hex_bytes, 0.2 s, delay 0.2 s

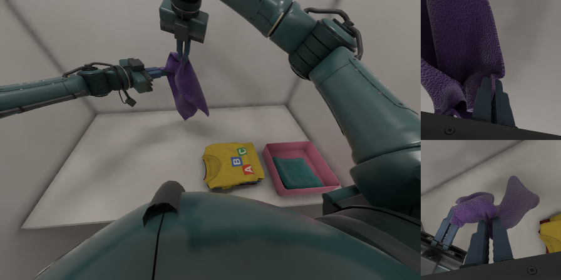R -85 167 482, -22 92 32, 97 25 -7, 7. L -171 228 514, 67 18 72, -67 -29 69, 3. Base. Head -14 50. Camera 1335, 0 77 64, 100 0 0

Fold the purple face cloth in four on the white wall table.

7C17FC7D1800800800F517A283C6EC80A8F88DCFFF800800800800800
